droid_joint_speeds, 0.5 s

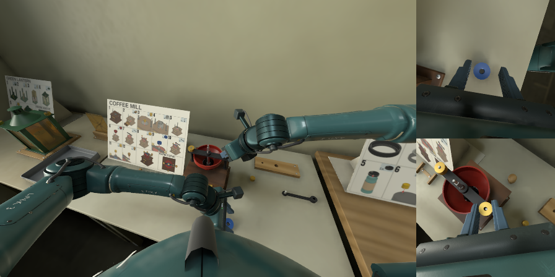R joints 99 45 -106 126 -120 56 57, 447 -80 197, 47 33 -82, 58 -82 0, 24. L joints 63 21 -98 115 -118 56 -4, 276 -79 50, -9 -49 -87, -98 18 0, 53. Torso joints 422. Base. Head -2 41. Camera 113 -2 558, 75 -2 -66, -3 -100 0

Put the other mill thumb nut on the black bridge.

[-0.03, -0.01, -0.01, -0.01, -0.04, -0.01, 0.01, 0.65, 0.00, 0.00, 0.00, 0.00, 0.00, -0.01, -0.01, 0.52, 0.000, 0.000, 0.000, 0.000, 0.00, 0.00]
